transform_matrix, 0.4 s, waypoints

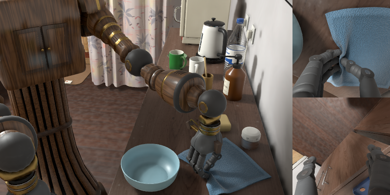R 699 -237 853, 0 0 -100, 0 100 0, 126, tips 0 -75 145, 23 74 147, 0 74 147, -23 74 147. L 751 256 818, 1 0 -100, 16 99 0, 3, tips 0 8 142, 23 -8 145, 0 -12 146, -23 -8 145. Camera 1202 -276 1446, -72 50 -49, 57 82 0
right matrix: -1.000 0.000 0.000 0.699 0.000 1.000 0.000 -0.237 0.000 0.000 -1.000 0.853; gripper: 0.126; thumb: 0.000 -0.075 0.145; index: 0.023 0.074 0.147; middle: 0.000 0.074 0.147; ring: -0.023 0.074 0.147
left matrix: -0.987 0.161 0.006 0.751 0.161 0.987 -0.004 0.256 -0.007 -0.003 -1.000 0.818; gripper: 0.003; thumb: 0.000 0.008 0.142; index: 0.023 -0.008 0.145; middle: 0.000 -0.012 0.146; ring: -0.023 -0.008 0.145

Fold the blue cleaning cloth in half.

right matrix: -1.000 0.001 0.000 0.699 0.001 1.000 -0.001 -0.237 0.000 -0.001 -1.000 0.853
left matrix: -0.987 0.160 0.020 0.755 0.161 0.987 0.017 0.273 -0.017 0.020 -1.000 0.834; gripper: 0.000; thumb: 0.000 0.003 0.140; index: 0.023 -0.006 0.145; middle: 0.000 -0.006 0.145; ring: -0.023 -0.006 0.144
